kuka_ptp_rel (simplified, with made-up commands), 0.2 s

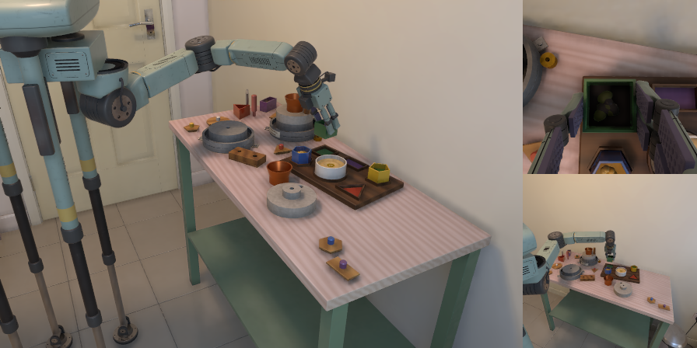R joints -48 100 83 97 107 90 -78, 846 48 121, 41 24 -88, 49 -87 0, 49. Torso joints 611. Base. Camera 475 -1203 650, 12 87 -48, 99 -14 0

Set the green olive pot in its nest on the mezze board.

PTP_REL {A1 0.32, A2 -1.87, A3 2.35, A4 0.63, A5 2.23, A6 -1.68, A7 -1.39}
GRIP(39.4)
